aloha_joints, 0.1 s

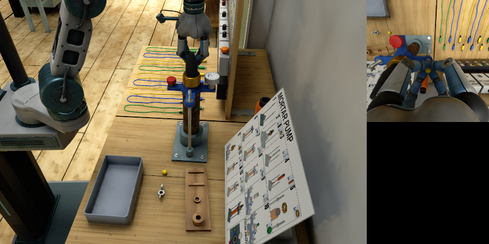R joints 32 -53 18 76 -1 86 -17, 576 59 295, 0 0 -100, 78 63 0, 8, tips 0 -13 157, 14 0 157, 0 15 157, -14 0 157. Torso joints 574. Base. Camera 542 -793 794, 0 74 -67, 100 -1 -1
[0.561, -0.933, 0.317, 1.333, -0.012, 1.494, -0.299, 0.05, 0.000, -0.013, 0.157, 0.014, 0.000, 0.157, 0.000, 0.015, 0.157, -0.014, 0.000, 0.157, 0.574, 0.000, 0.000, 0.000]

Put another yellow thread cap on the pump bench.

[0.544, -0.910, 0.306, 1.295, -0.020, 1.541, -0.297, 0.00, 0.000, 0.014, 0.139, -0.023, 0.000, 0.128, 0.000, -0.024, 0.128, 0.023, 0.000, 0.128, 0.574, 0.000, 0.000, 0.001]
